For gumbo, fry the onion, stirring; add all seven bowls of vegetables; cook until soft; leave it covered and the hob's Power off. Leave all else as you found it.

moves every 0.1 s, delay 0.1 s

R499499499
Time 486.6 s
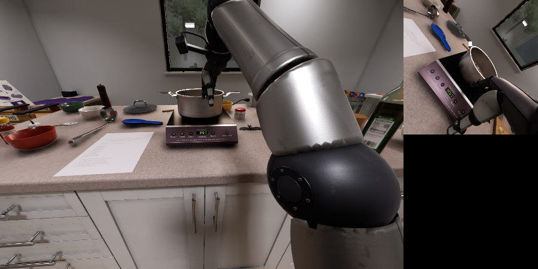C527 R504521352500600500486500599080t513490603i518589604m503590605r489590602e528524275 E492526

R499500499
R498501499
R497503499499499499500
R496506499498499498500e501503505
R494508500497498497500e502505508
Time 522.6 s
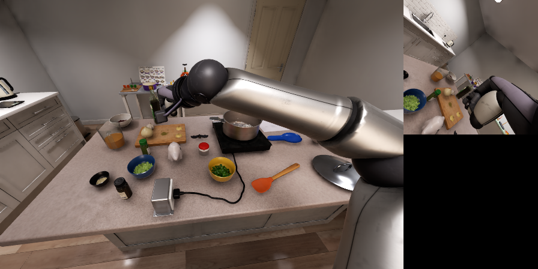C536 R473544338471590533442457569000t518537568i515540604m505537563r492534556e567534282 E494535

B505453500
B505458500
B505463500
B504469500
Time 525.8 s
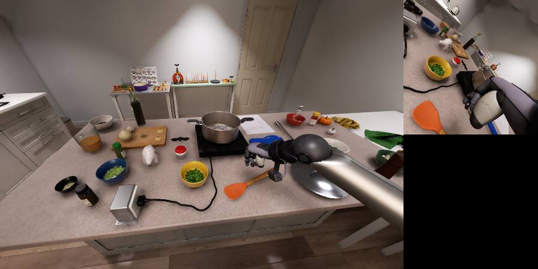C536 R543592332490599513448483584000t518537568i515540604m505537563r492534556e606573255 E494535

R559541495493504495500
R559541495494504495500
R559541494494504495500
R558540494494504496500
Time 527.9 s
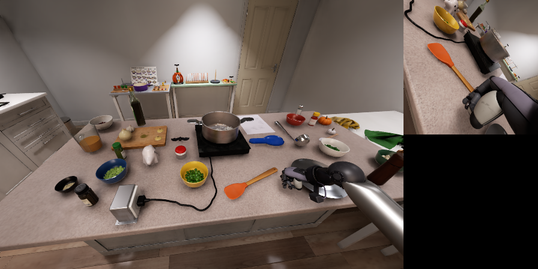C536 R582618329500600500454500589000t518537568i515540604m505537563r492534556e608590238 E494535

B516504501
B532508502
B544511503
B549512504
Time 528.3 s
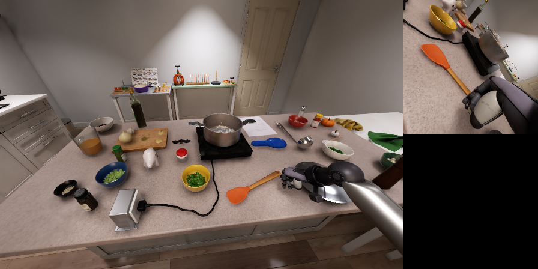C535 R581618330500600501454499589000t518537568i515540604m505537563r492534556e608590238 E494535

R498500502499500500500 B547511504
B537509503
B521505502
hold
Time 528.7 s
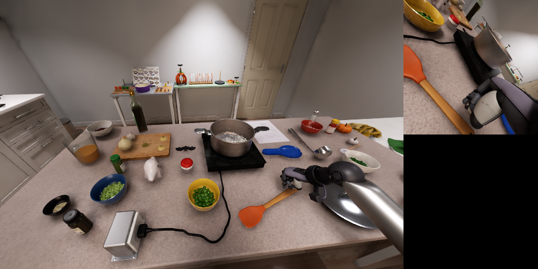C536 R582619328500600499454500589000t518537568i515540604m505537563r492534556e609590235 E494535

hold
hold
hold
hold
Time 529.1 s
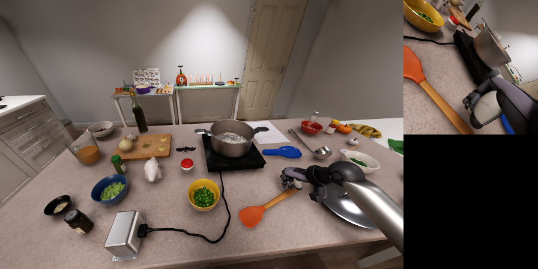C536 R581618329500600500454500589000t518537568i515540604m505537563r492534556e608590239 E494535

hold
hold
hold
Rt500500502i500503501
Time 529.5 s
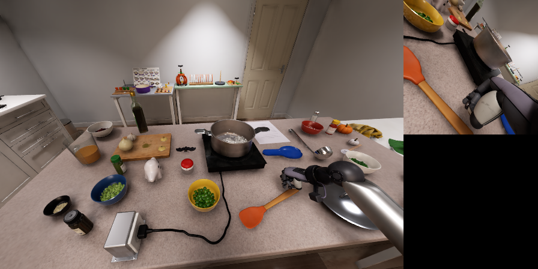C536 R581618329500600500454500589000t518537568i515540604m505537563r492534556e608590238 E494535

Rt499499514i498515503
Rt497484532i498532503
Rt496465534i499542499
Rt496456522i500536496
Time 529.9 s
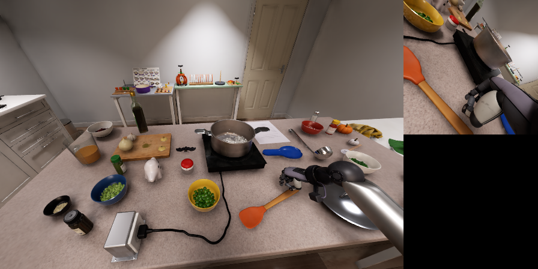C536 R581618329500600500454500589004t516532589i513560608m505537563r492534556e608590238 E494535

Rt497465507
hold
Rt500492499
Ri500501500
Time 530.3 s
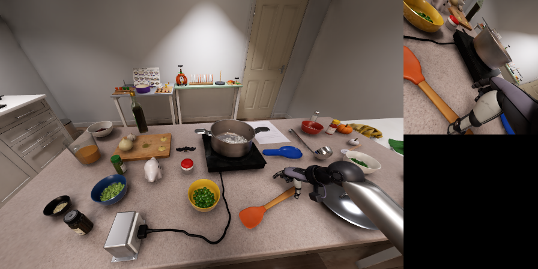C536 R581618329500600500454500589060t513490603i513589603m505537563r492534556e608590238 E494535

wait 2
R499503500t500507501i500490499
R498509499t500511498i500483491
R498519498t500512495i500484489
R498528496500501500500t499512488i500488488
